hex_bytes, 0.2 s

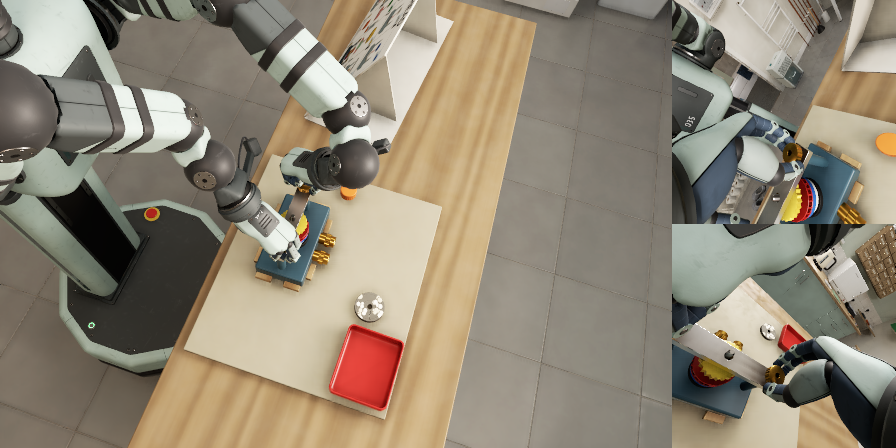R -51 806 342, 0 100 1, 83 0 -56, 21, tips 14 22 105, 20 56 106, 5 55 106, -9 36 47. L -11 806 462, -1 100 -1, 79 0 -61, 21, tips 12 -21 104, 19 -55 105, 6 -55 105, -9 -36 47. Base. Camera 936, 5 90 43, 100 -5 0

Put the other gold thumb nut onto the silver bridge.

8008008007F47EF7D9BB880080080080181C80180081C8018008008008027F67FA8098007AABAB7F38108018047E68008007E6800800800800800800800
